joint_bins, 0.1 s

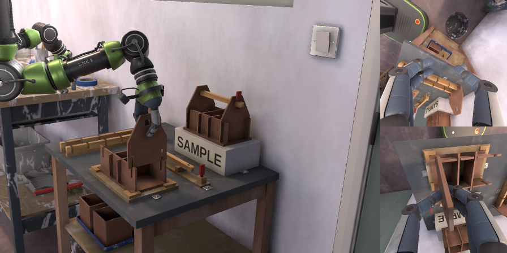R joints 23 -8 118 -27 -93 -117, 394 -379 186, 7 16 -98, -2 99 16, 0, tips 0 -9 144, 12 7 146, -12 8 146. L joints 11 -18 124 -4 -65 -158, 419 271 183, 9 -15 -98, 88 48 0, 40, tips 0 29 145, 12 -28 147, -12 -28 147. Torso joints 791. Base. Camera -183 -1322 553, 58 75 -30, 80 -60 3

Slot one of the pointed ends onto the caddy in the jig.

128 128 127 128 129 128 0 128 128 128 128 128 128 128 128 128 128 128 128 128 128 128 80 128 128 128 128 128 128 128 128 128 128 128 128 128
